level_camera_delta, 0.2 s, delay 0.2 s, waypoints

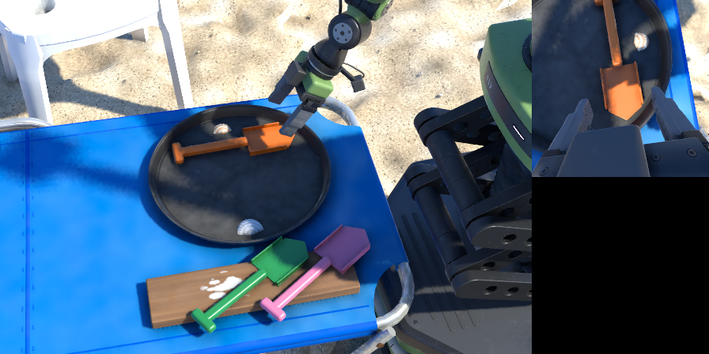R 30 1172 1154, -53 84 -13, -23 0 97, 80. Camera 1544, 0 76 65, 100 0 0

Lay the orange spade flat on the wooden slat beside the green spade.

R476551495500500500500
